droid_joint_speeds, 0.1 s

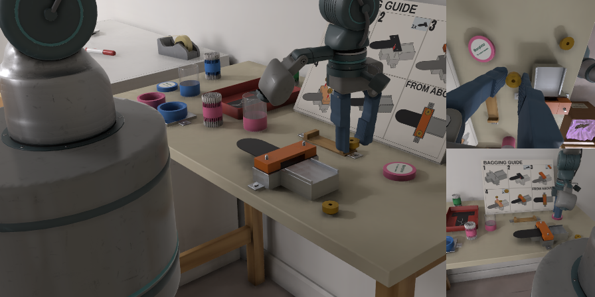R joints 22 42 116 1 22 -87, 481 -178 75, 1 0 -100, -91 42 0, 26. Torso joints 255. Camera -360 -749 514, 63 67 -40, 71 -70 -6

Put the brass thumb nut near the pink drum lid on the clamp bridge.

[-0.20, -0.14, 0.19, 0.06, -0.06, -1.84, 0.82, 0.000]
